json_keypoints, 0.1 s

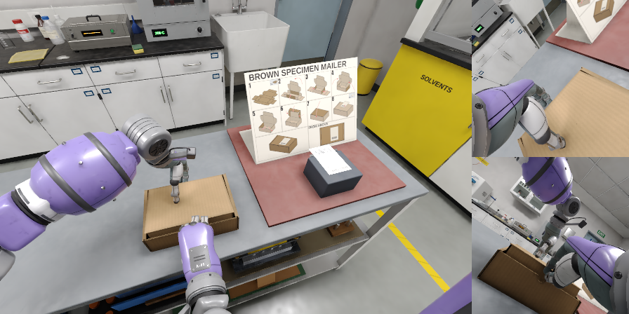R 376 8 94, 67 -3 -74, 74 -3 67, 0, tips 14 42 123, 22 52 125, 3 50 125, -13 51 122. L 520 22 82, -30 10 -95, -91 28 32, 72, tips 16 -2 124, 22 -86 126, 4 -91 125, -12 -91 121. Base. Head -17 46. Camera 144 -24 560, 67 -21 -72, -30 -96 0
{"right": {"points": [296.1, 11.1, 183.1, 368.9, 7.8, 87.2, 383.8, 7.2, 100.6], "thumb": [14.2, 42.1, 122.9], "index": [21.5, 51.8, 125.2], "middle": [3.5, 50.0, 124.9], "ring": [-12.6, 50.9, 121.6]}, "left": {"points": [555.9, 10.2, 195.5, 478.1, 34.7, 96.2, 561.4, 8.7, 67.1], "thumb": [15.8, -1.6, 124.4], "index": [21.6, -86.4, 125.9], "middle": [4.4, -90.7, 125.0], "ring": [-12.5, -91.0, 121.4]}, "base": [0.0, 0.0, 0.000], "head": [-0.301, 0.800]}

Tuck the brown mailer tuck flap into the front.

{"right": {"points": [285.9, 11.7, 187.2, 358.6, 8.4, 91.2, 373.4, 7.8, 104.6], "thumb": [14.1, 43.9, 122.4], "index": [21.2, 50.3, 124.6], "middle": [4.1, 50.6, 125.3], "ring": [-12.3, 51.1, 121.5]}, "left": {"points": [541.4, 15.4, 191.2, 474.6, 36.8, 83.9, 558.8, 10.1, 64.3], "thumb": [14.9, -3.3, 124.2], "index": [21.3, -86.6, 125.9], "middle": [4.4, -90.5, 125.0], "ring": [-12.5, -91.1, 121.4]}, "head": [-0.300, 0.800]}
